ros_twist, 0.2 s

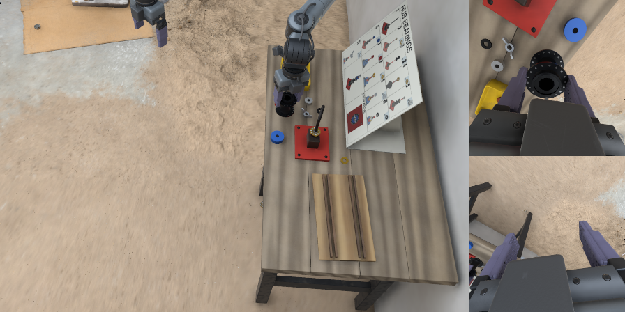R 579 -93 1096, 0 0 -100, 0 -100 0, 94. L 360 278 936, 0 0 -100, 89 -46 0, 57. Base. Camera 1227 813 2153, -41 -35 -84, -70 72 5

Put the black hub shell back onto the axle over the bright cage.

right_twist: {linear: {x: 0.000, y: 0.000, z: 0.000}, angular: {x: 0.00, y: 0.00, z: 0.00}}
right_gripper: {position: 0.094}
left_twist: {linear: {x: -0.001, y: 0.033, z: 0.222}, angular: {x: 0.00, y: 0.00, z: 0.00}}
left_gripper: {position: 0.047}
cmd_vel: {linear: {x: 0.000, y: 0.000}, angular: {z: 0.00}}
